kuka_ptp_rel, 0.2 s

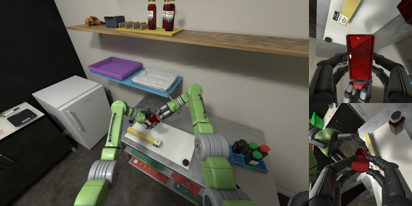R joints 4 27 60 16 93 -130 108, 626 -58 291, -3 71 -71, 58 -56 -59, 20, tips 19 -16 145, 18 20 146, -18 20 145, -18 -17 146. L joints -3 16 37 59 84 -115 -124, 625 -9 242, 17 -73 -67, 99 12 12, 46, tips 19 30 146, 18 -32 146, -18 -31 146, -18 31 146. Torso joints 774. Base. Camera 121 -3 830, 76 -2 -65, -3 -100 0

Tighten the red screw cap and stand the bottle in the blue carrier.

R: PTP_REL {A1 0.14, A2 -1.41, A3 2.02, A4 -0.89, A5 -0.74, A6 1.58, A7 13.05}
R: GRIP(5.2)
R: SET_index({index_x 0.0, index_y 0.0, index_z -0.9})
L: GRIP(31.0)
